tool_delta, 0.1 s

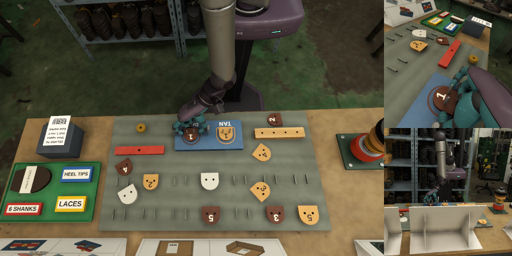R -51 741 296, 2 92 -39, -100 -1 -8, 34, tips 16 14 111, 15 82 112, 6 44 64, -10 43 57, -22 41 52. Base. Camera 1634, -6 92 39, 100 7 0

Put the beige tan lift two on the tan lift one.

R507500483500500500501t500499501i500499500m500500505r500499504l501498506 B500500500
